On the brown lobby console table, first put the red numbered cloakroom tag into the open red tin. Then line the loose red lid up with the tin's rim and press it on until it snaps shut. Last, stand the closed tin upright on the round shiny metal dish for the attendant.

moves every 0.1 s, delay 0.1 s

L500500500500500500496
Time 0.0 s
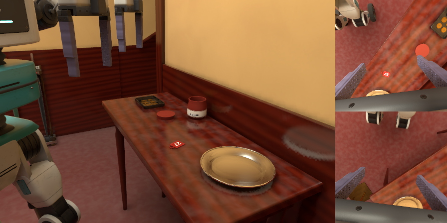C521 R451530403500600500533500594128e423476335 L465527484500600500533500594128e412462537

L497507501500498500500
L493518503500495500488
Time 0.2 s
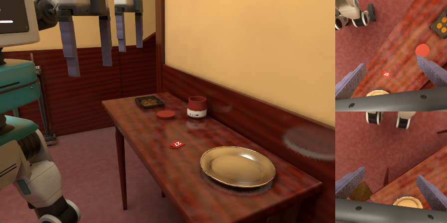C521 R451530403500600500533500594128e423476335 L465527484500600500532500595128e412462537

L490531505500491500500
L487541507500487500487
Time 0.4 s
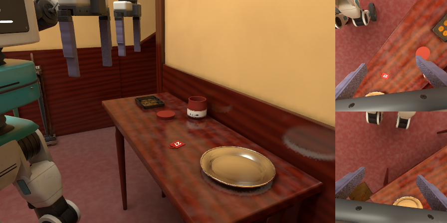C521 R451530403500600500533500594128e423476335 L462534485500600500525500597116e410467540

L488547506500486500500e491506505
L490549504500486500492
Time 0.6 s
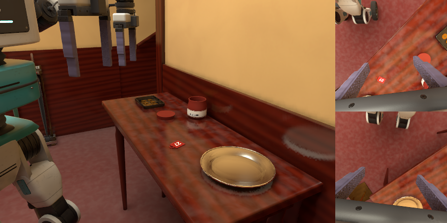C521 R451530403500600500533500594128e423476335 L459545487500600500514500599109e408468541

L495550501500486500500
L501550498500486500493
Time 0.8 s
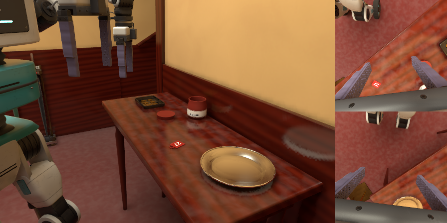C521 R451530403500600500533500594128e423476335 L458553487500600500506500600101e408468541

L509548494500486500500
L518544488500486500492
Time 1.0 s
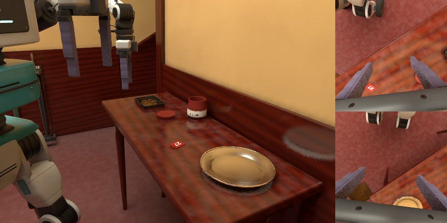C521 R451530403500600500533500594128e423476335 L460567486499600500493500600094e415477542

L522535487500488501500
L520523489500490502500
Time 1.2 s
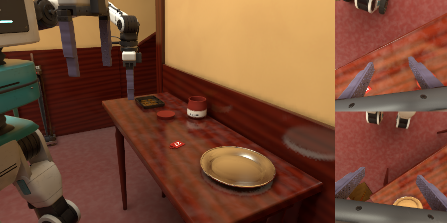C521 R451530403500600500533500594128e423476335 L464576483498600499483500599086e421496542

L518515489500491503500e514568486
L519513488499493503492e516543483
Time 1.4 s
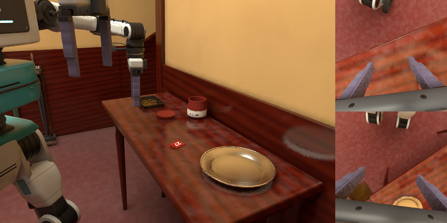C521 R451530403500600500533500594128e423476335 L467579481496600499477500597086e422506541

L526514484498491505500e522541475
L533516479498488508493
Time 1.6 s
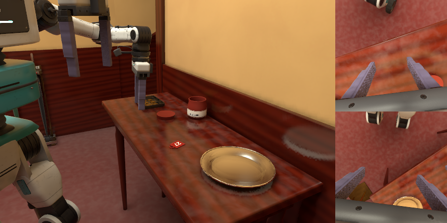C521 R451530403500600500533500594128e423476335 L472582478493600498472500596078e426516537

L538515474497487509500
L539513471496486509493e535520458
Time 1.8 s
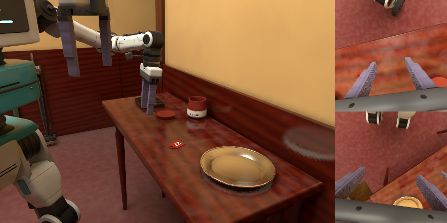C521 R451530403500600500533500594128e423476335 L482586472484599493460500592071e436530524

L540512471495486509500e534508460
L541511472494485508500
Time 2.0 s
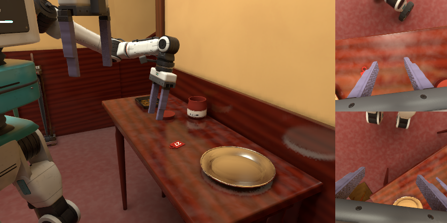C521 R451530403500600500533500594128e423476335 L491589465477597488450499587064e444532515

L538513473495486506500
L534515476496488504500
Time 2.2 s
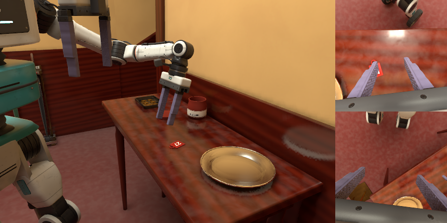C521 R451530403500600500533500594128e423476335 L499592459473594481441499581064e450533505

L526515481496490503500
L518514487497492501500
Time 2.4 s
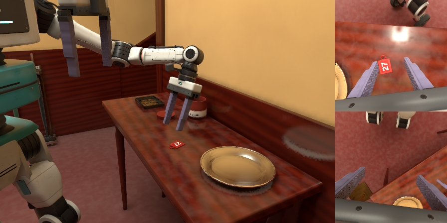C521 R451530403500600500533500594128e423476335 L504594455472593478436499577064e452533501

L510509493
L504503498500498499500
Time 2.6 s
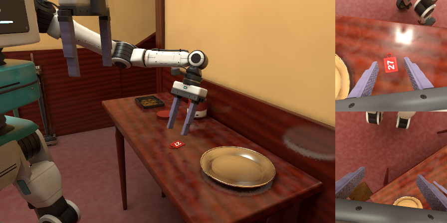C521 R451530403500600500533500594128e423476335 L507597453472593475432499574064e455533494

hold
hold
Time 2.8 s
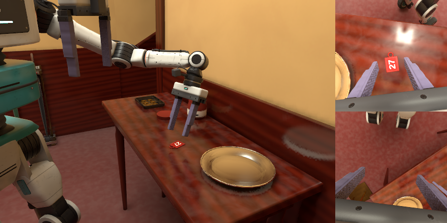C521 R451530403500600500533500594128e423476335 L507597453472593475432500573064e455533494

L500509500
L499517499
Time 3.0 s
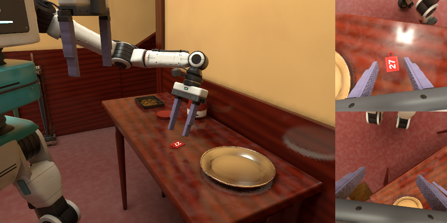C521 R451530403500600500533500594128e423476335 L507599453473593475432500573064e455534494

L498520498
L498520498
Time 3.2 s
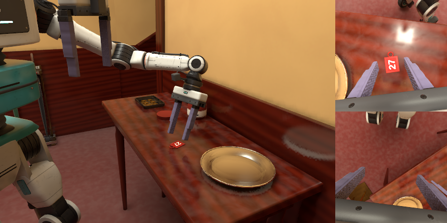C521 R451530403500600500533500594128e423477335 L507603452473593474432500573064e455535493

L498517499
L499512499
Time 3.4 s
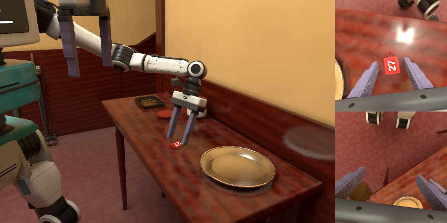C521 R451530403500600500533500594128e423477335 L506607452472593474432500573064e454536492

L500506500
hold
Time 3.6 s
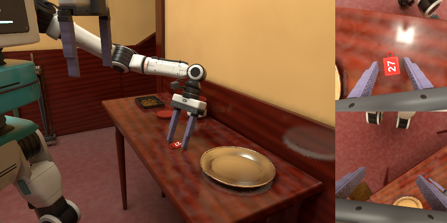C521 R451530403500600500533500594128e423477335 L506609452472593475432500573064e454537492

hold
L500500500500500500460
L500500500500500500460
L500500500500500500460
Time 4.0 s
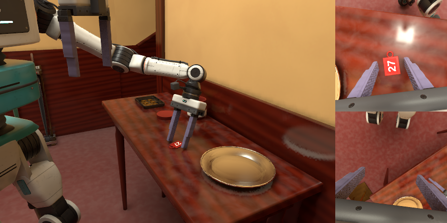C521 R451530403500600500533500594128e423477335 L506609452473593475432500573064e454537492

hold
L500500500500500500460
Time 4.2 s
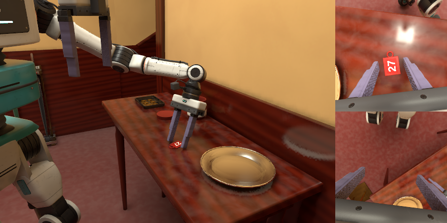C521 R451530403500600500533500594128e423477335 L506609452473593475432500573050e454537492

L500500500500500500461
hold
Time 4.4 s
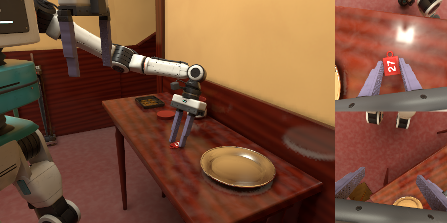C521 R451530403500600500533500594128e423477335 L506609452473593475432500573039e454537492

hold
L501489502
L502476505501501499500
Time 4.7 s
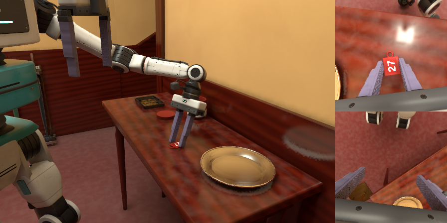C521 R451530403500600500533500594128e423477335 L507607452473593475432500573039e454536492

L503463509503504496500
L504456513505507494500
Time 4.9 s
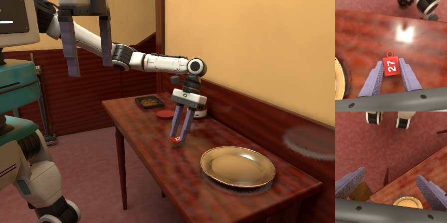C521 R451530403500600500533500594128e423477335 L507599454475594477434500575039e454535496

L506454519506508493500
L508457526507508493500
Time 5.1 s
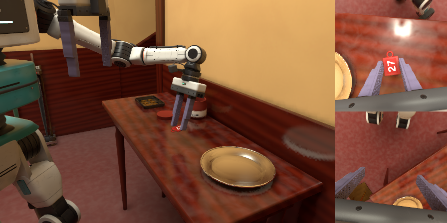C521 R451530403500600500533500594128e423477335 L508591457478596482437501578039e454533498

L511464535506508492500e501479520
L514472543506508492500
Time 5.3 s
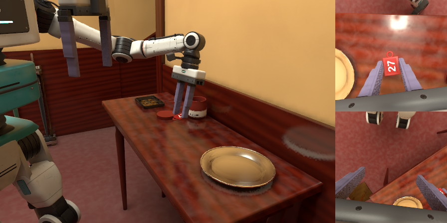C521 R451530403500600500533500594128e423477335 L510582463483598488442500582039e454529502

L516483548506508492500
L517492550505508491500
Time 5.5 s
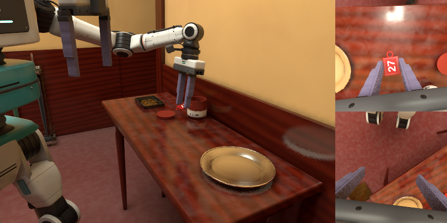C521 R451530403500600500533500594128e423476335 L515576476491599494449500586039e453523509

L517497551505508490500
L517499552505508490500
